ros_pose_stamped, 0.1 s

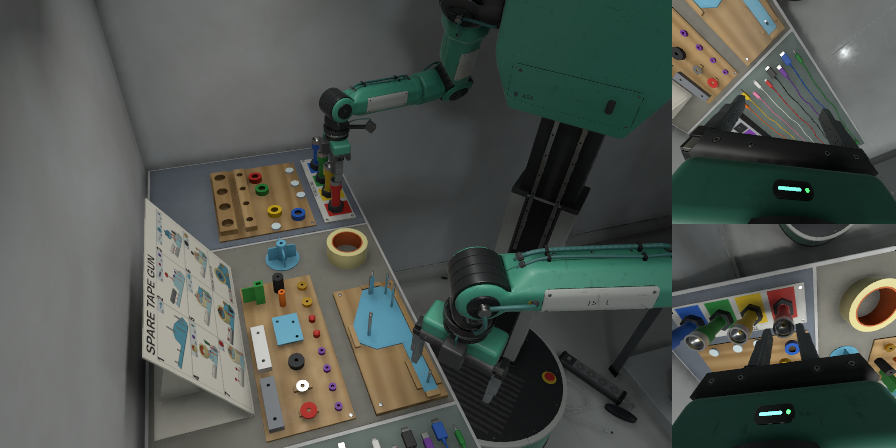R 168 -516 131, 0 1 -100, 64 77 1, 35. L 651 32 253, 0 0 -100, 0 100 0, 110. Base. Camera 1105 118 929, -62 -42 -66, -57 82 1
right_pose: {position: {x: 0.1684, y: -0.5163, z: 0.1309}, orientation: {x: -0.339, y: -0.941, z: -0.003, w: 0.001}}
right_gripper: {position: 0.0350}
left_pose: {position: {x: 0.6514, y: 0.0316, z: 0.2534}, orientation: {x: 0.001, y: -1.000, z: -0.001, w: 0.001}}
left_gripper: {position: 0.1100}
base: {forward: 0.0000, left: 0.0000, turn_left: 0.000}

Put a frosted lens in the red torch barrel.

right_pose: {position: {x: 0.1901, y: -0.5279, z: 0.1471}, orientation: {x: -0.339, y: -0.941, z: -0.003, w: 0.001}}
right_gripper: {position: 0.0380}
left_pose: {position: {x: 0.6511, y: 0.0318, z: 0.2536}, orientation: {x: 0.001, y: -1.000, z: -0.002, w: 0.001}}
